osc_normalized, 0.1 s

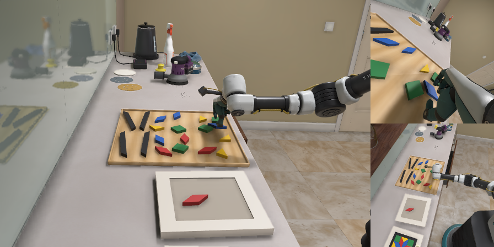R 354 -682 37, -2 -12 -99, -22 -97 12, 24, tips 17 20 107, 17 74 108, 6 44 74, -10 41 66, -22 39 60. Base. Camera 925 450 548, -34 -86 -38, -94 34 6

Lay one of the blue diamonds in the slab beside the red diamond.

[-0.020, -0.031, -0.025, 0.000, 0.002, -0.013, 0.51, 0.000, 0.000, 0.000, 0.000, 0.000, 0.000, 0.000, 0.000, 0.000, 0.000, 0.000, 0.000, 0.000, 0.000, 0.000, 0.000, 0.000, 0.000]
